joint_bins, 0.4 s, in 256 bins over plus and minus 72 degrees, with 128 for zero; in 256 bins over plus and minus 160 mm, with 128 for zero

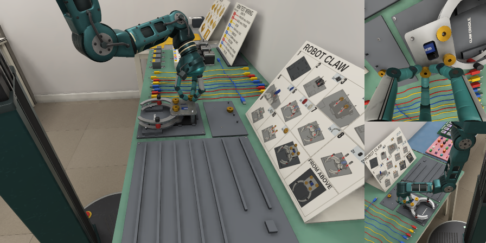R joints -9 3 94 -40 -95 -95, 408 -22 68, 1 0 -100, -17 99 0, 19, tips 0 -17 151, 16 9 151, -15 9 152. Torso joints 811. Base. Camera 18 -581 446, 43 69 -58, 84 -54 -2

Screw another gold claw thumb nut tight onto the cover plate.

130 135 118 130 107 157 30 128 117 133 142 135 135 113 137 137 128 128 128 128
